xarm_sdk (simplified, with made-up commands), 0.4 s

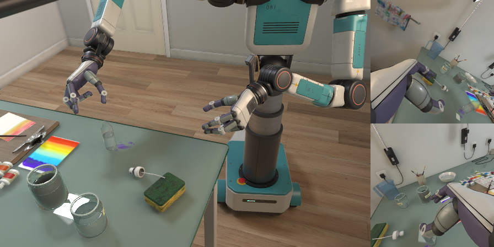R 419 -568 160, 63 47 -62, 60 -80 1, 66, tips 15 7 122, 23 88 123, 6 88 123, -8 31 78, -18 32 70. L 454 -225 142, 1 -94 -35, -100 -4 8, 66, tips 15 -7 122, 23 -88 123, 6 -88 123, -9 -31 78, -18 -32 71. Camera 1131 -188 637, -79 -12 -60, -11 99 -5
right.set_servo_cartesian([419.3, -568.1, 159.6, 179.3, -52.0, 37.4])
right.set_gripper_position(601)
right.move_thumb(15.2, 7.4, 122.3)
right.move_index(23.3, 88.2, 123.0)
right.move_middle(6.0, 88.3, 123.0)
right.move_ring(-8.4, 31.4, 78.4)
right.move_little(-18.4, 32.2, 70.4)
left.set_servo_cartesian([454.3, -225.5, 142.0, 167.2, -68.8, -75.5])
left.set_gripper_position(600)
left.move_thumb(15.2, -7.4, 122.3)
left.move_index(23.3, -88.4, 123.0)
left.move_middle(6.1, -87.9, 123.0)
left.move_ring(-8.6, -31.1, 78.4)
left.move_little(-18.2, -32.1, 70.5)

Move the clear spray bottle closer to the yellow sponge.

right.set_servo_cartesian([405.5, -580.1, 111.2, 179.8, -50.4, 53.5])
right.set_gripper_position(599)
right.move_thumb(15.2, 7.3, 122.3)
right.move_index(23.3, 88.2, 123.3)
right.move_middle(6.0, 88.5, 123.0)
right.move_ring(-8.5, 31.5, 77.8)
right.move_little(-17.6, 32.6, 70.0)
left.set_servo_cartesian([437.0, -279.0, 91.1, 177.0, -69.6, -86.5])
left.set_gripper_position(598)
left.move_thumb(15.2, -7.3, 122.3)
left.move_index(23.3, -88.4, 123.3)
left.move_middle(6.1, -88.1, 123.0)
left.move_ring(-8.7, -31.1, 77.7)
left.move_little(-17.5, -32.4, 70.8)
